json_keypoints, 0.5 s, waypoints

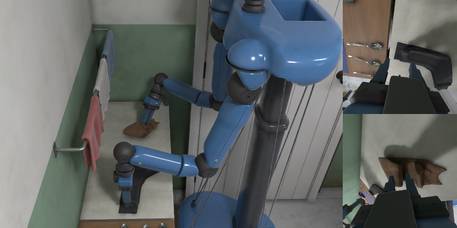R 421 -266 836, 38 44 -82, -51 -64 -58, 30. L 480 247 884, 0 0 -100, 0 -100 0, 55. Base. Camera 364 1187 2014, -4 -79 -62, -100 4 2
{"right": {"points": [376.0, -318.5, 933.8, 434.0, -249.7, 850.5, 408.2, -281.7, 821.3]}, "left": {"points": [479.8, 247.5, 1004.4, 479.5, 209.9, 884.4, 479.9, 285.0, 884.4]}, "base": [0.0, 0.0, 0.000]}

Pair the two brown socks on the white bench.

{"right": {"points": [397.4, -285.7, 963.5, 440.6, -240.3, 856.6, 405.2, -287.6, 839.9]}, "left": {"points": [479.9, 247.6, 1004.3, 479.6, 210.0, 884.4, 480.0, 285.1, 884.3]}, "base": [0.0, -0.1, 0.000]}
